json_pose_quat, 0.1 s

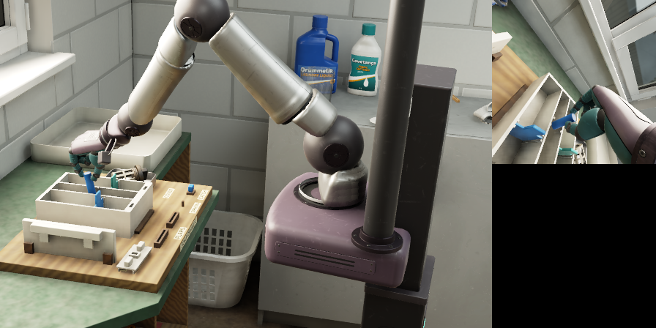R 656 -80 133, 20 -34 -92, 98 11 17, 7, tips 16 30 124, 15 61 126, 7 44 68, -10 41 60, -22 40 55. Base. Camera -169 1258 819, 28 -88 -39, -95 -32 4
{"arm": {"position": [0.656, -0.080, 0.133], "rotation": [0.193, 0.663, 0.721, -0.057], "gripper": 0.007, "thumb": [0.016, 0.030, 0.124], "index": [0.015, 0.061, 0.126], "middle": [0.007, 0.044, 0.068], "ring": [-0.010, 0.041, 0.060], "little": [-0.022, 0.040, 0.055]}, "base": [0.000, 0.000, 0.000]}

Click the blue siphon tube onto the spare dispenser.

{"arm": {"position": [0.660, -0.079, 0.133], "rotation": [0.225, 0.622, 0.750, 0.001], "gripper": 0.000, "thumb": [0.016, 0.035, 0.123], "index": [0.017, 0.056, 0.124], "little": [-0.021, 0.040, 0.054]}}
